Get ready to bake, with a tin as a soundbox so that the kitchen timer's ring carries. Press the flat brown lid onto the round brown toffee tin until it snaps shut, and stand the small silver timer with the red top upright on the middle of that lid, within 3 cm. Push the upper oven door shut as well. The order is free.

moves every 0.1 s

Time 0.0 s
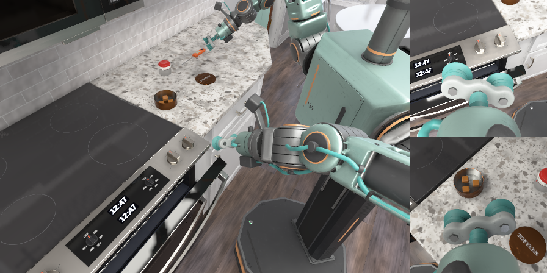C545 R509620501424563487471484594040e560520480 L520612357446558561584530546040e587555263

hold
L499508497500499499500
L496522493500497498500
L494536488500495497500
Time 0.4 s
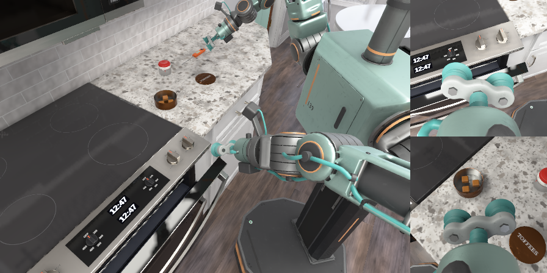C545 R509620501424563487471484594040e560520480 L519618356445559560583528548040e585557262

L492547485500494495500
L491552483501493494500
L490553482501493495500
L491554482500493495500
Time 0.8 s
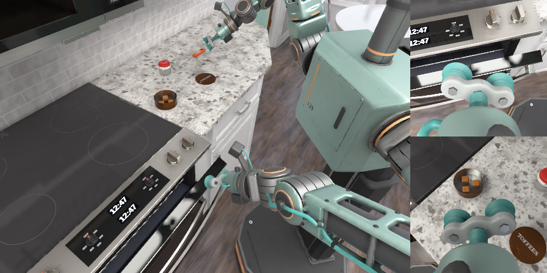C545 R508620501424563487471484594040e560520480 L515640348444563555580522556040e579568260

L492554482500493495500e486533496
L492554482500493495500e487534497
L491553482500493495500e488533498
L491553482500493494500e488531499
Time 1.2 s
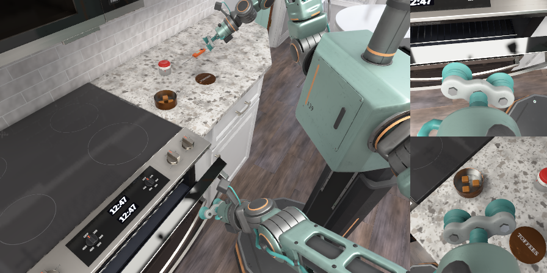C545 R509620501424563487471484594040e561520480 L512663341444567549575515564040e573581258

L491553483500493494500
L491554483500493495500
L491554483500493495500
L491554485500493495500
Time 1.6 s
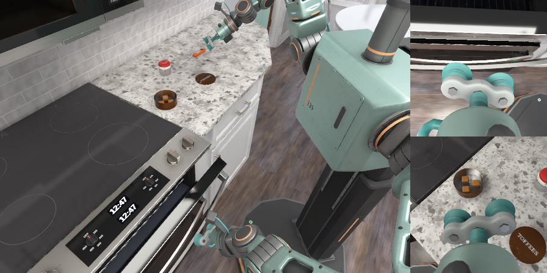C545 R509620501424563487471484594040e560520480 L508686334446572544570509571040e567594260

L490554488500493495500
L490552492500492495500
L490548497500491494500
L489544503500491493500
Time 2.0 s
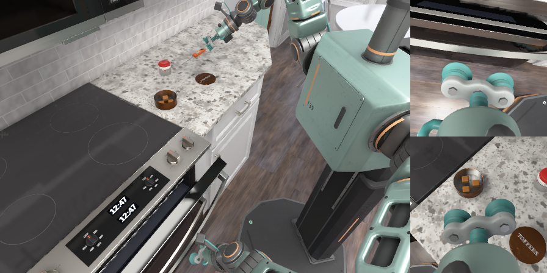C545 R509620501424563487471484594040e560520480 L504708331447576538562504579040e560607266

L488540507501492494500
L486529510500494496500
L483515512500496498500
L480502514500498499500
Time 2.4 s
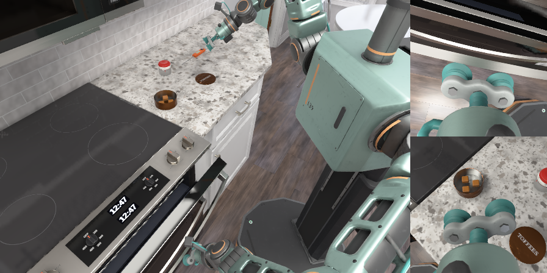C545 R508620501424563487471484594040e560520480 L497719335449579534556500583040e552615274

L479493515
L477484515
L476481516
L478484514
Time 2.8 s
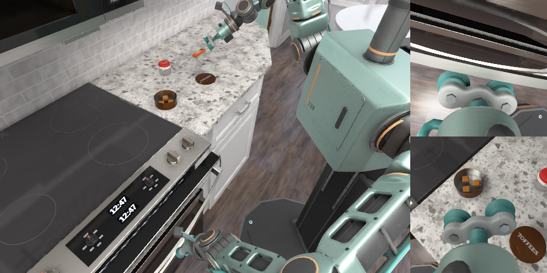C545 R509620500424563487471484594040e560520480 L490713340448579534555500583040e547613279

L481487513
L484489511
L488492509
L491493507
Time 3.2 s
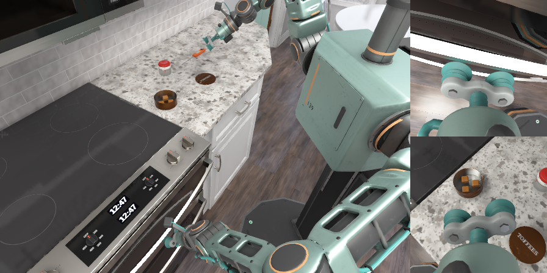C545 R509620501424563487471484594040e560520480 L484709345449579534555500583040e544611283

L492494505
L492494505
L492495505
L492495505
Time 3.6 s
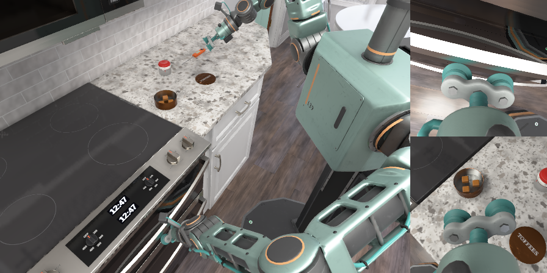C545 R508620501424563487471484594040e560520480 L480707347449579534555500583040e542609285

L493496505
L495496504
L498498502
hold
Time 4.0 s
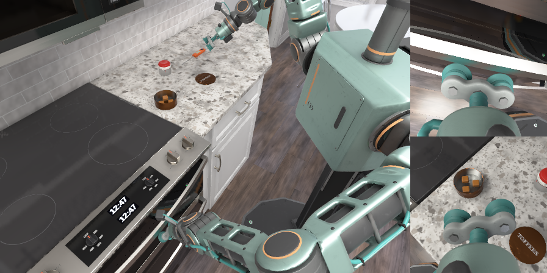C545 R508620501424563487471484594040e560520480 L478706348449579534555500583040e541609287

hold
R500501501 L501500499
R501507505503502497500e486505492 L510499493
R503515510505503494500e471510485 L521496486
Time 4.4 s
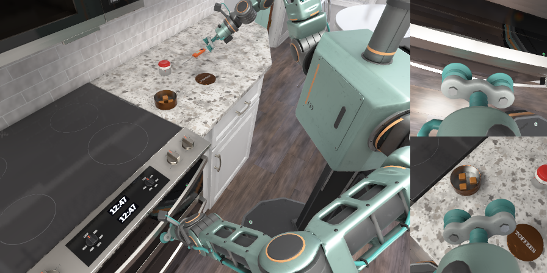C545 R509623502425566490472483594040e558521479 L481706346449579534555500583040e542608286

R504523514508505491500e465515486 L530488479
R504529518510506489500e465517488 L534479476
R505531521511507488500e465519487 L534470477
R506531521511507488500e466520485 L531467480
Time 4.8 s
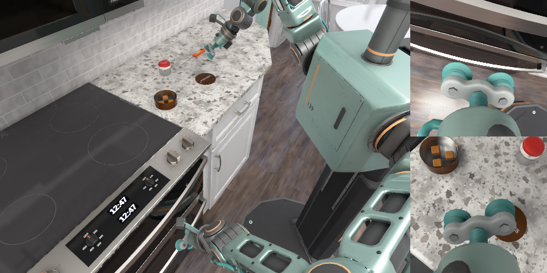C545 R511635510436577506476474594040e543528474 L495696337448579534555500583040e552601273

R505529520512507488500e469519484 L524472484
R504528519512507488500e468522479 L517480489e520488483
R503526517512507488500 L509490494
R504526516510507487500
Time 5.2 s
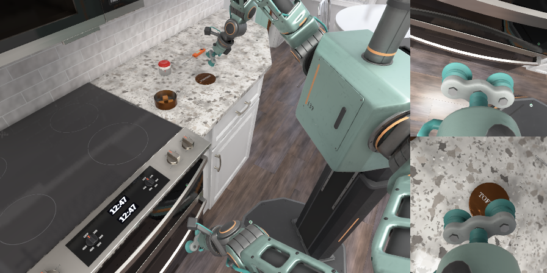C545 R513647518452584525480462590040e530537466 L501689333448579534555500583040e560595265

R504528519506506487500
R505531521501505488500
R505528519498504490500 L500499501
R504521515497503493500
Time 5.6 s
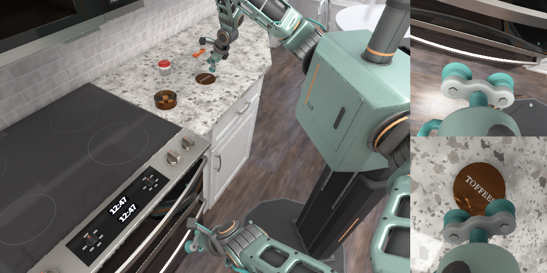C545 R514659526468590528480464591040e520550465 L501689333449579534555500583040e560595265

R502510507498502496500
R501502501
hold
hold
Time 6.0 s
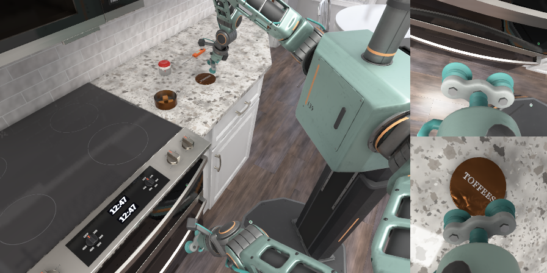C545 R514660527470591527480466592040e518552467 L501689333449579534555500583040e560595265

R498506503497500497460
R495512506493500493500
R492517508490500489500
R490520510488500487500e493519519
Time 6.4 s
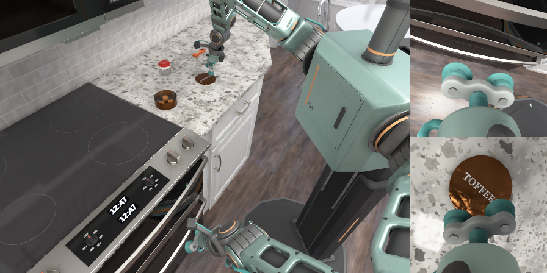C545 R512666529481597517477478595000e517555471 L501689333449579534555500583040e560595265

R489523511487500486500e493523524
R490525510487500486500e495525527
R493524508490500490500e496523524
R496522505494500494500
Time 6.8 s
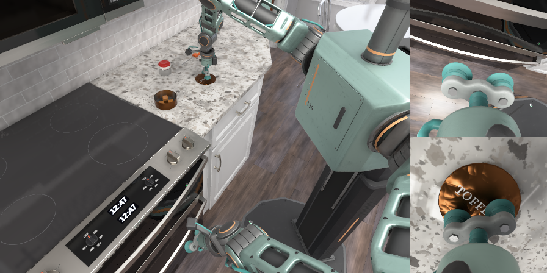C545 R508676533498600502475498597000e515565481 L501689333449579534555500583040e560595265

R498518501497500497500
R499513499
R500506499
hold
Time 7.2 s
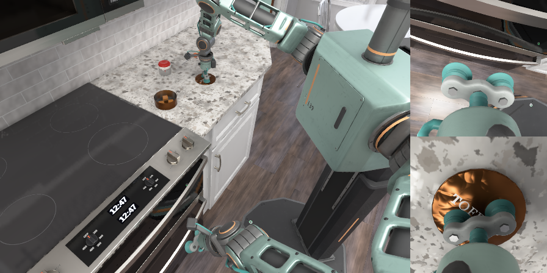C545 R508680533500600500475500597000e514569484 L501689333449579534555500583040e560595265

hold
hold
R500489500500499500500
R500476500500498500500
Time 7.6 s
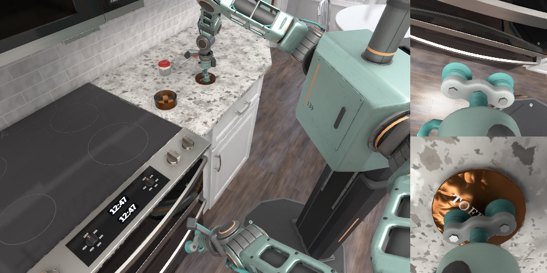C545 R508677533500600500474500597000e514568484 L501689333449579534555500583040e560595265

R496462497500496500500
R491456492500494500500e507473480
R479464483500493500500
R467477475500494500500
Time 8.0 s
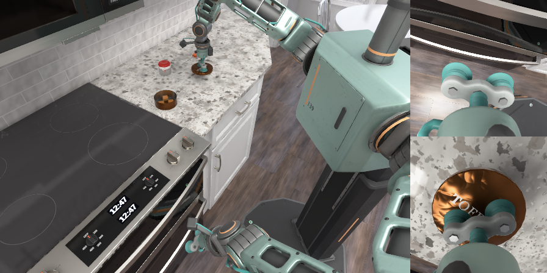C545 R502662528500600500466500594000e517558476 L501689333449579534555500583040e560595265

R459488471500495499500
R458494469500495500500
R458497468500496500500
R459499468500497500500e494506482
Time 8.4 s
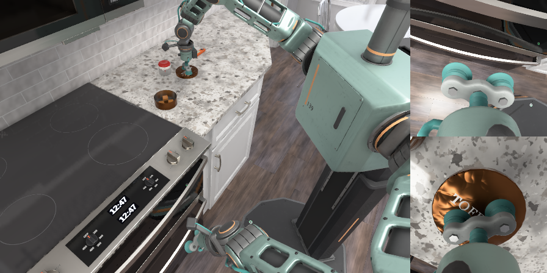C545 R484659515501600500460500592000e516556466 L501689333449579534555500583040e560595265

R458500468500496501500e493509484
R458502468500496501500e494509487
R458502469500496500500e494510491
R461502471500496500500e495508496
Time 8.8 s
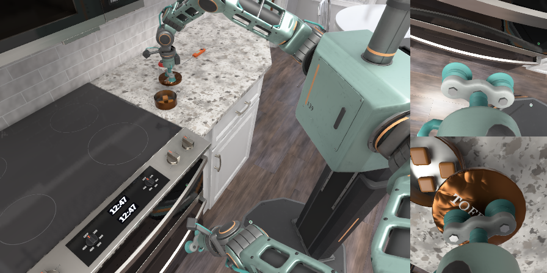C545 R466660501501600500455500589000e513560460 L501689333449579534555500583040e560595265

R469502476499496501500e498504502
R478501483e500501504
R489500491500499501500e500500503
hold
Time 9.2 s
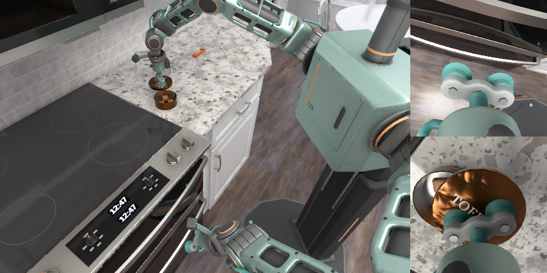C545 R459660495500600500452500588000e512561461 L501689333449579534555500583040e560595265

R500500500
hold
R501501498
R505504489
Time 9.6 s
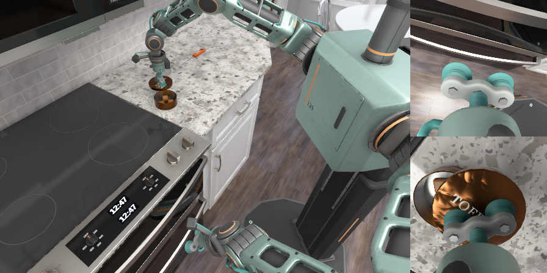C545 R459660494500600500452500588000e512561461 L501689333449579534555500583040e560595265

R510508479
R513512475
R512515476
R507516486
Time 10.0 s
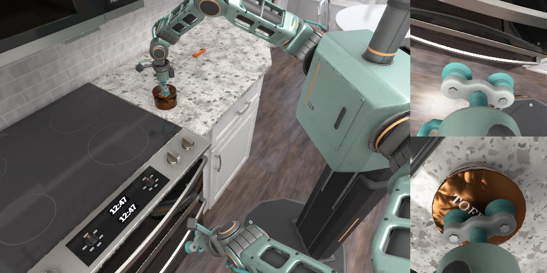C545 R464666484500600500452500588000e513560453 L501689333449579534555500583040e560595265

R502515496
R500514501
R500513501
R500513500
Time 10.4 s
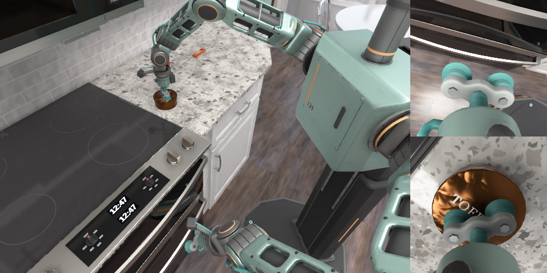C545 R464671484500600500452500588000e511564453 L501689333449579534555500583040e560595265

R500513499
R500514500
hold
hold
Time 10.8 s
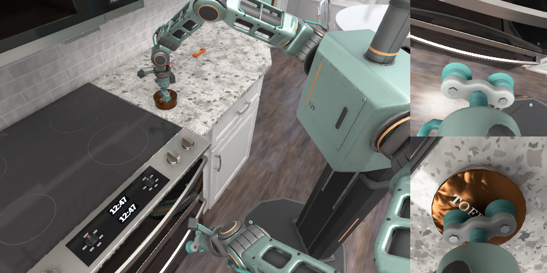C545 R464671484499600500452500588000e511564454 L502688333448579534555500583040e560595265

R500507500500500499530
R500500500e501499495
R500492500e503495494
R500483500501500501500
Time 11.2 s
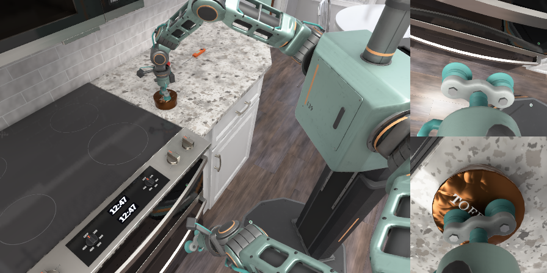C545 R464669484500600500452500588040e511564453 L501689333449579534555500583040e560595265

R501470500503500505500
R502462501505500509500
R502465509507500513500
R501473519507500514500
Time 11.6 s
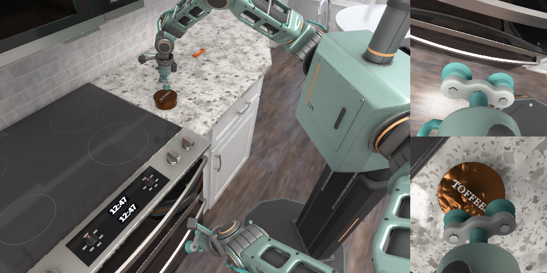C545 R464655486485599507453487587040e517553447 L501689333449579534555500583040e560595265

R501480533507500515500e508488496
R502485543507500515500
R502488549508500514500
R503490551508500514500
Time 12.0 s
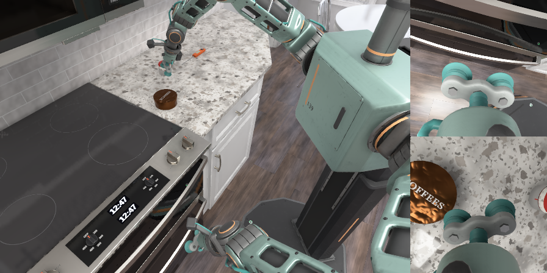C545 R465649504465592517458468585040e520549449 L501689333449579534555500583040e560595265

R503493552508500515500
R503495552507500513500e497504527
R503498551504501502500e495509531
R503501549500501492500e496511535
